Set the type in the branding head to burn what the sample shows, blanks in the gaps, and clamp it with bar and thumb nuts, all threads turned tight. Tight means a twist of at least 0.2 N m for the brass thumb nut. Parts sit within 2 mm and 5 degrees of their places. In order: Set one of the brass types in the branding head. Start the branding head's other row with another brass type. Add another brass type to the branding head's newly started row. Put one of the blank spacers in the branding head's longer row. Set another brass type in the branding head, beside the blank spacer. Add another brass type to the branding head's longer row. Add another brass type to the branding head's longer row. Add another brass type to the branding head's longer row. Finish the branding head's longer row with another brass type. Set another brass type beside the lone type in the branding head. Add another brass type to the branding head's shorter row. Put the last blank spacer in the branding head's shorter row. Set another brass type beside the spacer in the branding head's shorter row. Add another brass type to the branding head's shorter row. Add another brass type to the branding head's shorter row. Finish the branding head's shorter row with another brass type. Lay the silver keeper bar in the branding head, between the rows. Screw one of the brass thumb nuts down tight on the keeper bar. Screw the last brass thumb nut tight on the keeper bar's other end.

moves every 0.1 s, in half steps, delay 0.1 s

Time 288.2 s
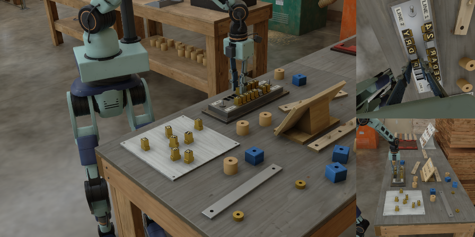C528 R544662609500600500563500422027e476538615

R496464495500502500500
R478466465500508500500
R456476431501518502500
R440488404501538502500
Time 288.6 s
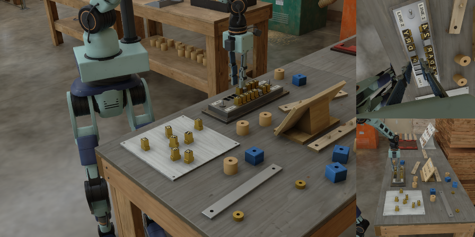C528 R542656606500600500561499421027e472534615

R433498394500556500500
R430500389500566500500
R428500389500566500500e473492478
R429500387500566500500
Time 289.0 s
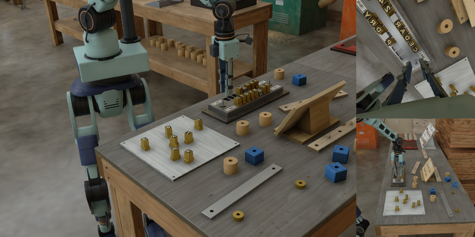C528 R528654584500600500528500404027e464531609

R429500387500568500500
R427500387501568502500
R430500391501566502500
R430500391498566501500
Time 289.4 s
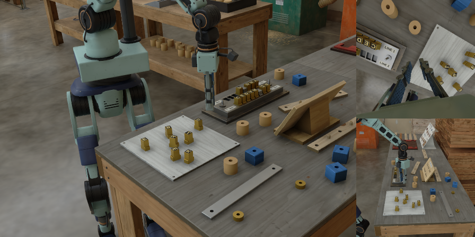C528 R513654560500600501477501403027e458531603

R430502389498566501500
R428500389498566501500
R431502393498562501500
R435506400498554501500
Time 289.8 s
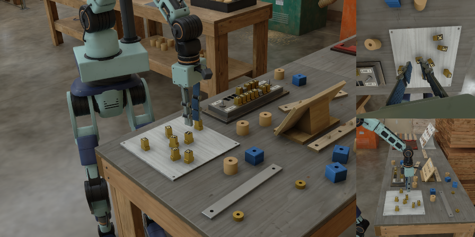C528 R497654536500600500433500426027e455535595

R442514412500542500500
R460526438500524500500
R480534466498508501500
R495524489
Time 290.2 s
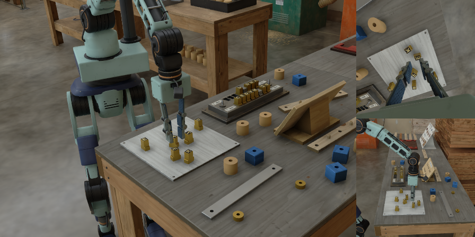C528 R485657517500600501413501451027e453543585

R498508499
hold
R500500500
hold
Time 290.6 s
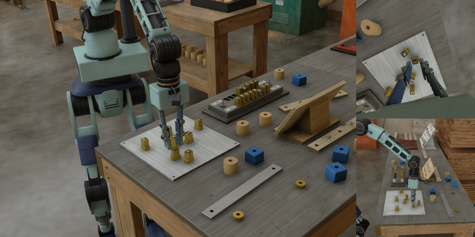C528 R484660516500600500413500451027e453544584

hold
R502512499
R502524499
R502530499
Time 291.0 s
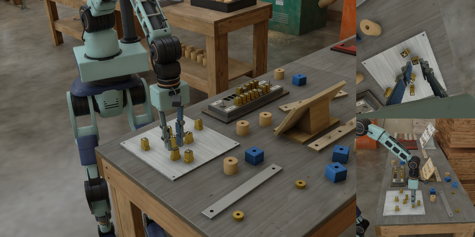C528 R484662516500600500413500451027e454545583

R500524500
R500514500
R500508500
hold
